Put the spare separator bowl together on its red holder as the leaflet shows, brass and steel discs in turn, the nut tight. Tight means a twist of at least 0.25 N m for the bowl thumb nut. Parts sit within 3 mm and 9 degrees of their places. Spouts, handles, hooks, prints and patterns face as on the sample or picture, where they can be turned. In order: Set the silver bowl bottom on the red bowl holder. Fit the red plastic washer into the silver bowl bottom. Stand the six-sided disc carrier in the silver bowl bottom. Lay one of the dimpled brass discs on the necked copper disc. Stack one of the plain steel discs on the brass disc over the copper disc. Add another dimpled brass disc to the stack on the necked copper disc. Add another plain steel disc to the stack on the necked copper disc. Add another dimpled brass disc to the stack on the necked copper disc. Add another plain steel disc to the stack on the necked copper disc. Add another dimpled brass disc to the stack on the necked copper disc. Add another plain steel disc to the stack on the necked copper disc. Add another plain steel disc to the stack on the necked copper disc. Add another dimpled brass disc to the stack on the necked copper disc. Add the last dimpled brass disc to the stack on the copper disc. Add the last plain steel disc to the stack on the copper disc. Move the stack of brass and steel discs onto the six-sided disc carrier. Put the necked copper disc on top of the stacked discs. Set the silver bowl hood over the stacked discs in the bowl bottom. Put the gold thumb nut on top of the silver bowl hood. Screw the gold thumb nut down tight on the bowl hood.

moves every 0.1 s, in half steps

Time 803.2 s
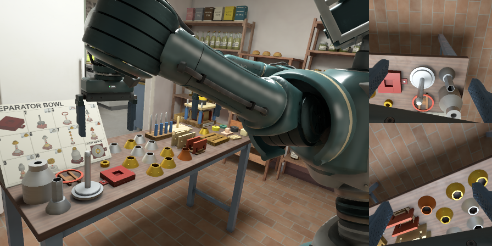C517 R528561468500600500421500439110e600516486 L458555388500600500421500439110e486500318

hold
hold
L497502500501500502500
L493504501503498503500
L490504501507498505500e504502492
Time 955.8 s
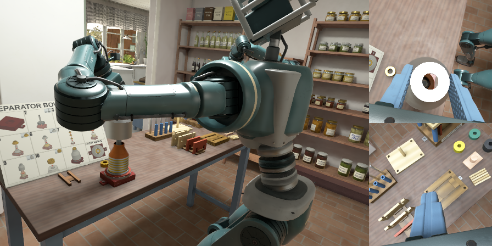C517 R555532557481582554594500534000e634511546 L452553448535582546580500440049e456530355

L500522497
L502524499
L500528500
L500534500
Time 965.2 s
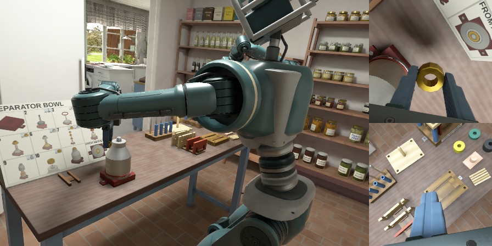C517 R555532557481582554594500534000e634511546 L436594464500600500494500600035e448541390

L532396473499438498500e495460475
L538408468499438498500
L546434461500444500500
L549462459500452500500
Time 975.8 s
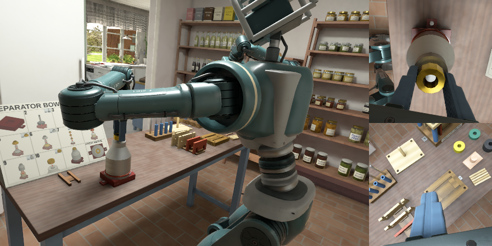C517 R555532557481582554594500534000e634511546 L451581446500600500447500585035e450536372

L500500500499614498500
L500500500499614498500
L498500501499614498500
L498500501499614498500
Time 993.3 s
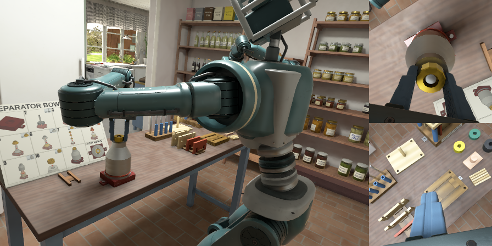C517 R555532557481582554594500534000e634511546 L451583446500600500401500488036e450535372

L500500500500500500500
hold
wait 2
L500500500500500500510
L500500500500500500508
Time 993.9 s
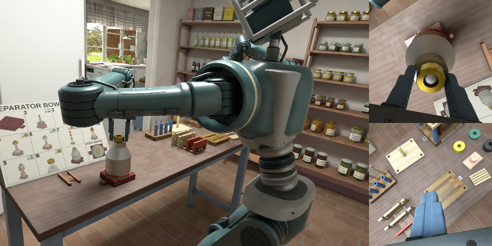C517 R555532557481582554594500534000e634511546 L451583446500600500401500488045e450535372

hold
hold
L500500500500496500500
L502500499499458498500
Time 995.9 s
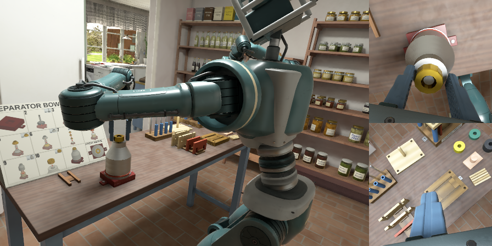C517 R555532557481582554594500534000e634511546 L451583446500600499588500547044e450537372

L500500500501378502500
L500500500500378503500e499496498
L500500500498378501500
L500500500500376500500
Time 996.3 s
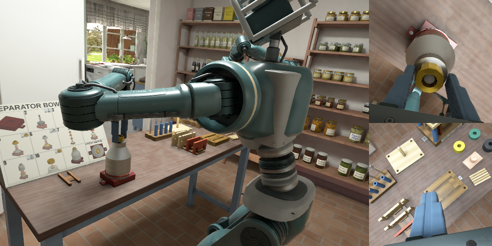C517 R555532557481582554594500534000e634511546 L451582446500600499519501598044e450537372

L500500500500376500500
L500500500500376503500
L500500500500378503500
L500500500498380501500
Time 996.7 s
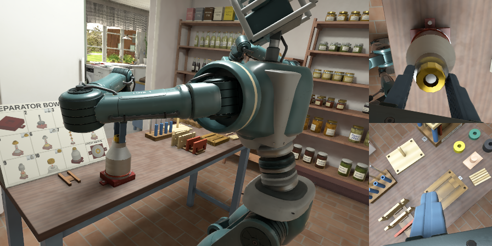C517 R555532557481582554594500534000e634511546 L451583446500600500436500577044e450538372

L500500500500380500486
L500500500500416500500
L500500500500464500500
L502500499
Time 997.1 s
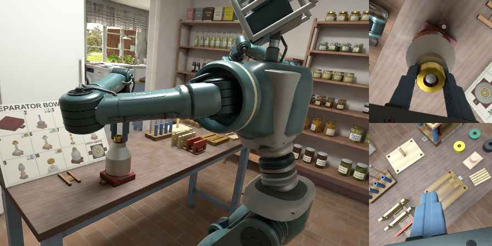C517 R555532557481582554594500534000e634511546 L451583446500600500408500538036e450539372

hold
L502500499498500501493
L502500499498500501504
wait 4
L502500499500546500500e500494500
L502500499499592498500
L502500499499614498500
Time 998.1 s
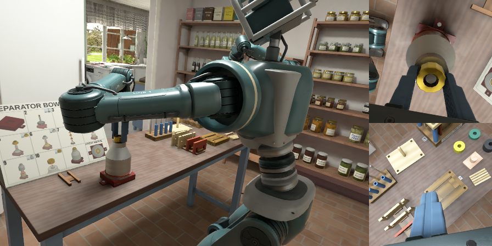C517 R555532557481582554594500534000e634511546 L451583446500600500424500565036e450538372

L500500500499614498500
L500500500499614498500
L500500500499612498500
L498500501497614497500e498494501
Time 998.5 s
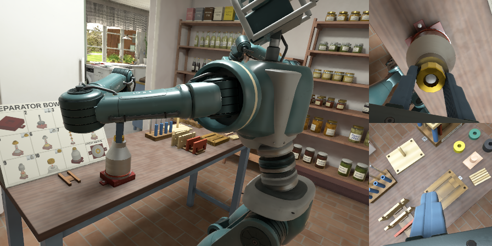C517 R555532557481582554594500534000e634511546 L451583446500600500495500600036e450538372

L498500501497616497500
L500500503499614498500
L498500504499614498500
L500500506499614498500
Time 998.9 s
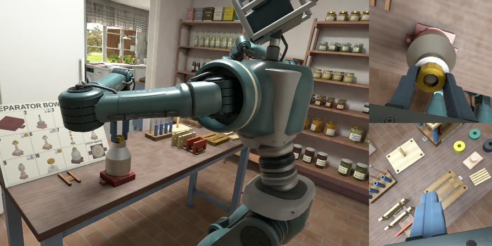C517 R555532557481582554594500534000e634511546 L451583445500600499570500571036e450537372

L500500506500614497500
L500500506500614497500
L502500506500614497500e498494501
L502500506502614496500
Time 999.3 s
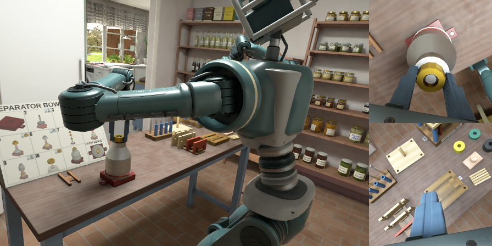C517 R555532557481582554594500534000e634511546 L451583445499600498600501498036e450537372

L504500507502616496500
L505500506500614494500
L505500506500614494500
L507500505499616496500
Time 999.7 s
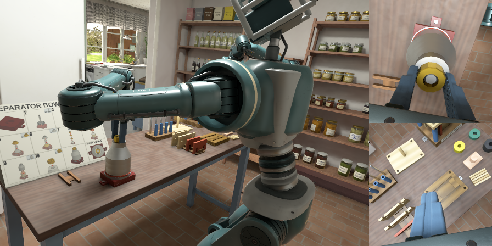C517 R555532557481582554594500534000e634511546 L450583446499600500566501425036e450536371

L507500505499614496500
L507500505498616494500e497492505
L508500504496614495500
L507500502496616495500
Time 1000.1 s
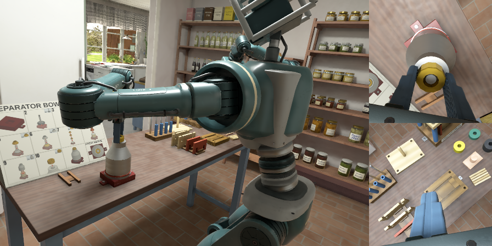C517 R555532557481582554594500534000e634511546 L450583446499600500490500400036e450535371

L507500502496616495500
L508500501497614497500
L507500499497614497500
L507500499497614497500
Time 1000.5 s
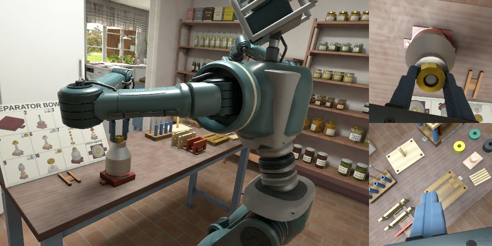C517 R555532558481582554594500534000e634511546 L450583446500600500420500440036e450535372

L507500499497606497500
L506500498497568497500
L504500499499528498500
hold
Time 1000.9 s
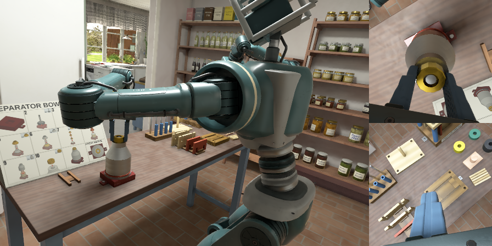C517 R555532558481582554594500534000e634511546 L451583446500600500401500487036e450535372

hold
L500500500500500500500
hold
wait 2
L500500500500500500510
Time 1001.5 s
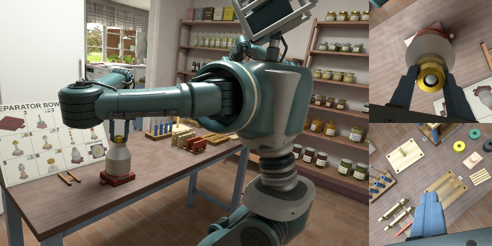C517 R555532557481582554594500534000e634511546 L450583446500600500401500487036e450535372

L500500500500500500508
hold
hold
L500500500500496500500
L502500499499468498500
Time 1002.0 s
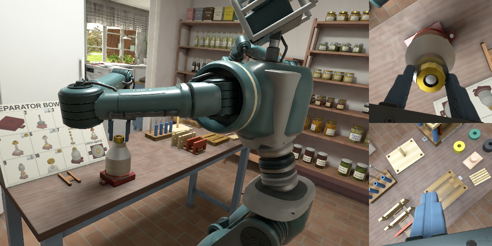C517 R555532557481582554594500534000e634511546 L450583446500600500401500487044e450535372

L503500497499430498500
L504500499498410501500
L503500500498404501500
L500500500500404500500
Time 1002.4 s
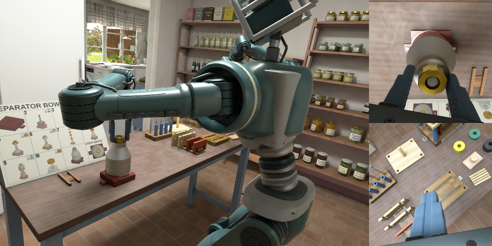C517 R555532557481582554594500534000e634511546 L451583446500600499425500434044e450536372

L497500500501406502483
L500500500501434502500
L500500500500472500500
L504500502
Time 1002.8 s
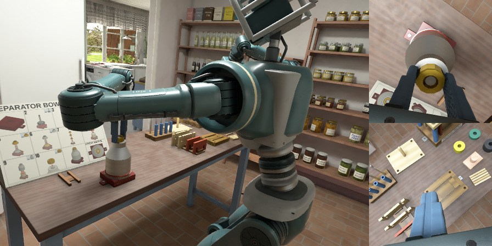C517 R555532557481582554594500534000e634511546 L451583446500600500462500407036e450537372

hold
hold
L504500502499540498500
L504500502499580498500
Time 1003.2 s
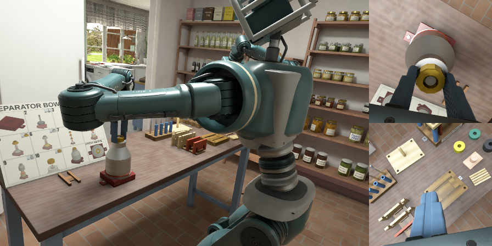C517 R555532557481582554594500534000e634511546 L451583446500600500447499415036e450537372

L504500502499598498500e498492501
L504500502499600498500
L504500502497600497500
L504500502497594497500
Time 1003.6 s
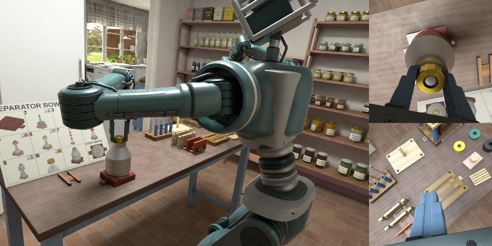C517 R555532557481582554594500534000e634511546 L451583446499600499405499468036e450536372

L504500502499560498500
L504500502499528498500
hold
L500500500500500500500
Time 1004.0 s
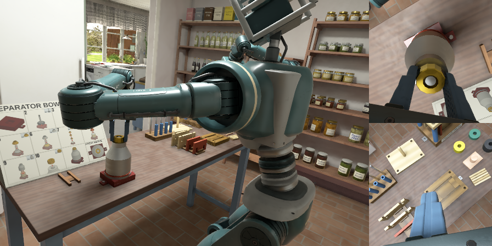C517 R555532557481582554594500534000e634511546 L451583446499600500401499486036e450536372

L500500500500498500500
hold
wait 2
L500500500500508500500
L500500500500514500500
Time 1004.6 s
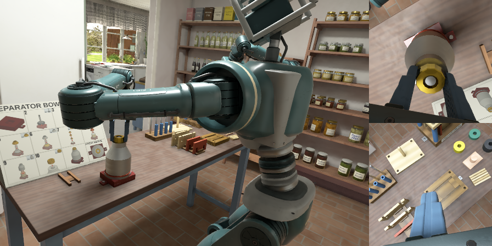C517 R555532557481582554594500534000e634511546 L451583446499600500401499486036e450536372

L500500500500514500500
hold
hold
L500500500500502500510
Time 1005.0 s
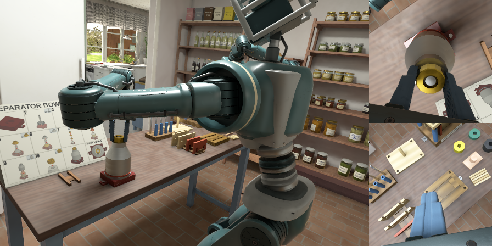C517 R555532557481582554594500534000e634511546 L451583446499600500400499492036e450536372

L500500500500500500508
hold
hold
L500500500500494500500
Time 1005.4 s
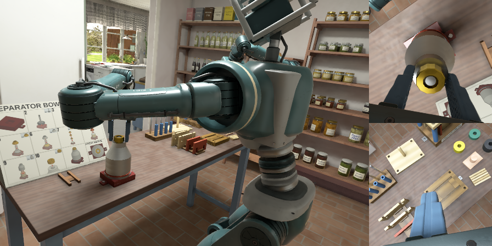C517 R555532557481582554594500534000e634511546 L451583446499600500400499492044e450536372

L500500500500462500500
L500500500500426500500
L500500500501408502500
L500500500501404502500
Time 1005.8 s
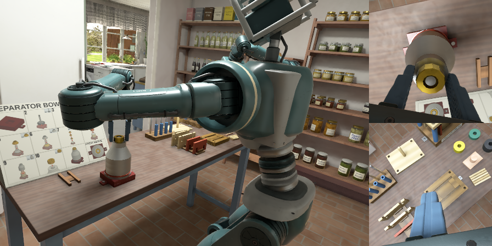C517 R555532557481582554594500534000e634511546 L451583446499600500413499450044e450536372

L500500500501404502500
L500500500500410500483
L500500500500442500500
L500500500500478500500
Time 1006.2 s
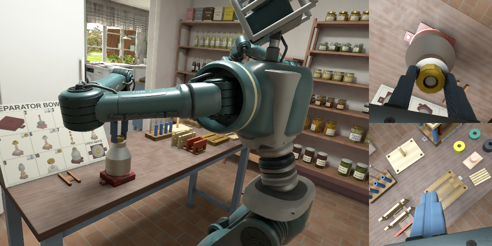C517 R555532557481582554594500534000e634511546 L451583446499600499456499410037e450537372

hold
hold
hold
L500500500500536500500
L500500500500574500500
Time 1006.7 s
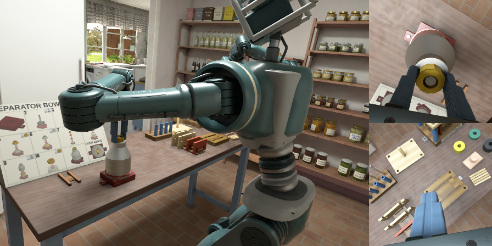C517 R555532557481582554594500534000e634511546 L450583446499600500449499414036e450537372

L500500500499592498500e499490498
L500500500499592498500
L500500500499592498500
L500500500497586500500
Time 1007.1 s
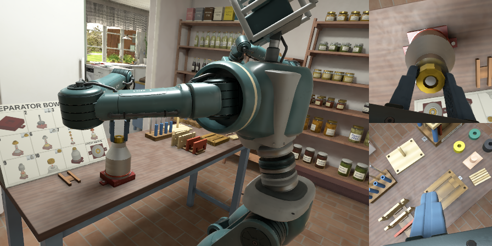C517 R555532557481582554594500534000e634511546 L450583446499600500407499464036e450536371

L500500500497554500500
hold
hold
hold
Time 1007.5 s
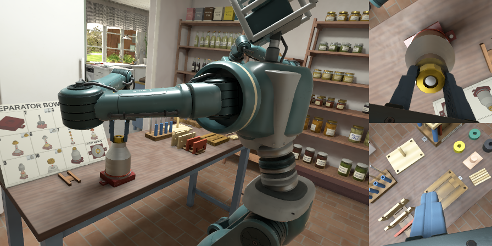C517 R555532557481582554594500534000e634511546 L450583446499600500401499487036e450536371

L500500500497500500510
L500500500497500500508
hold
L500500500500500500500
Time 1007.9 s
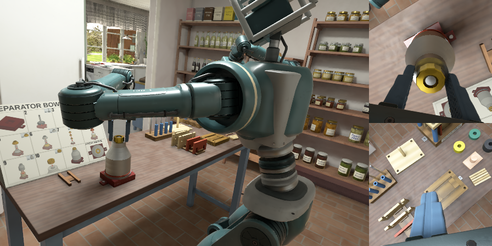C517 R555532557481582554594500534000e634511546 L450583446499600499401499487044e450536372

L502500499500474500500
L502500499501426502500
L500500500501392502500
L498500501501380502500
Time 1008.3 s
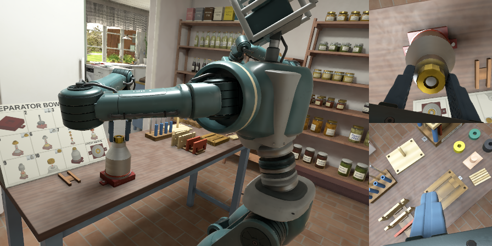C517 R555532557481582554594500534000e634511546 L451583446499600500416499445044e450536372

L500500500501378502500
L500500500501378502500
L500500500501378502500e500498500
L500500500503378500500
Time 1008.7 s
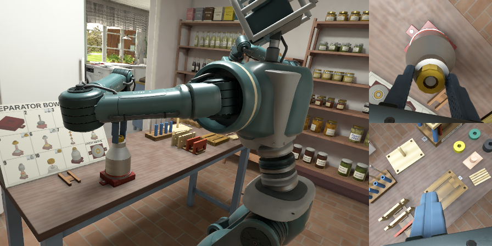C517 R555532557481582554594500534000e634511546 L451583446499600499489499401044e450537372

L500500500503376500500
L500502500501378502500
L500500500500378500500
L500500500501378502500
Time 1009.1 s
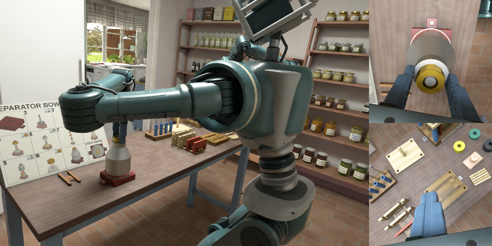C517 R555532557481582554594500534000e634511546 L451583446499600500570500429044e450538372

L500500500501378502500e500500500
L500500500501378502500
L500500500501376502500
L500500500501376502500
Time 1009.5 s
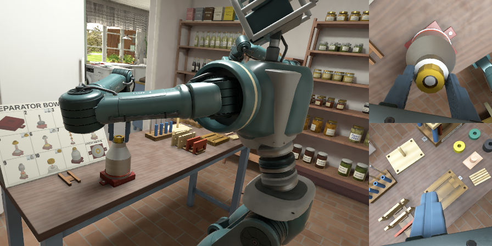C517 R555532557481582554594500534000e634511546 L451583446499600500600501510044e450538372

L500500500501378502500e500498503
L500500500501376502500
L500500500501378502500
L500500500501378502500
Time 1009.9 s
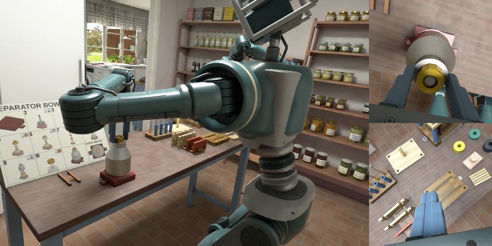C517 R555532557481582554594500534000e634511546 L451583446499600500556501583044e450539372

L500500500501378502500
L500500500501376502500
L500500500501376502500e500502500
L500500500501378502500
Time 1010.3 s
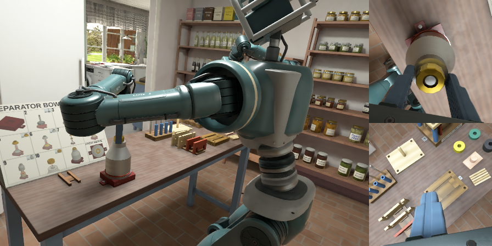C517 R555532557481582554594500534000e634511546 L451583446499600499470500595044e450540372

L500500500503378500500
L500500500503378500500
L500500500500406500483e498496501
L500500500500452500500
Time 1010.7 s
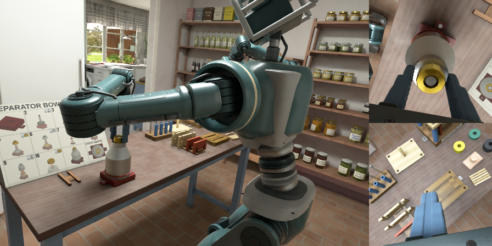C517 R555532557481582554594500534000e634511546 L451583446499600500410499544043e450540372

L500500500500486500500
hold
hold
hold
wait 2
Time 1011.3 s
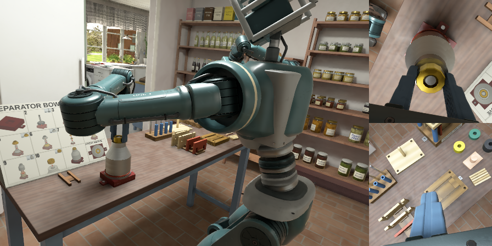C517 R555532557481582554594500534000e634511546 L451583446499600500408499538036e450540372

L500500500500546500500
L500500500499592498500
L500500500499612498500
L500502500499612498500
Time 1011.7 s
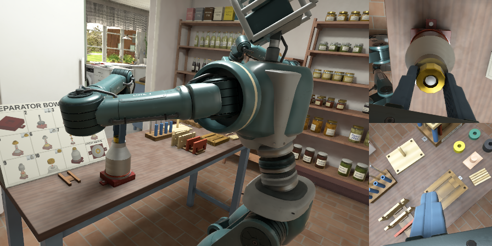C517 R555532557481582554594500534000e634511546 L451583446499600500446499584036e450540372

L500500500500496500500
hold
hold
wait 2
L498500501500506500500
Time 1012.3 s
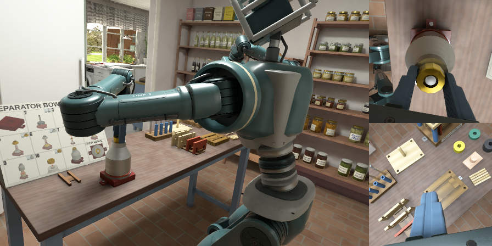C517 R555532557481582554594500534000e634511546 L451583446499600500438500579036e450540372

L498500501500516500500
L500500500500526500500
L500500500500528500500
L500500500500518500500
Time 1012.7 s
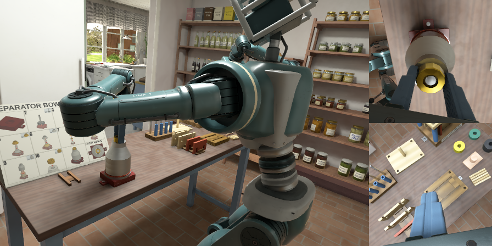C517 R555532557481582554594500534000e634511546 L451583446499600500449500586036e451540372

hold
hold
L500500500500506500510
hold
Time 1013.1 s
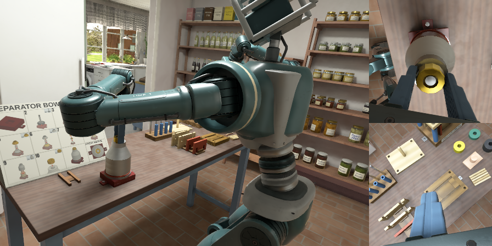C517 R555532557481582554594500534000e634511546 L451583446499600500451500587042e451540372

hold
hold
hold
hold
L500490500
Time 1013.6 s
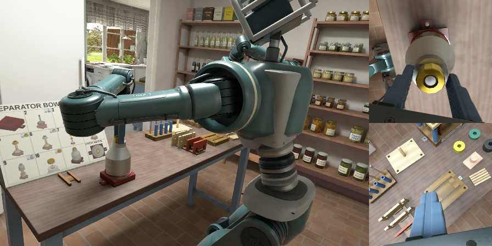C517 R555532557481582554594500534000e634511546 L451583446499600500453500588046e451540372

L500476500
L500454497
L499438490
L501426470
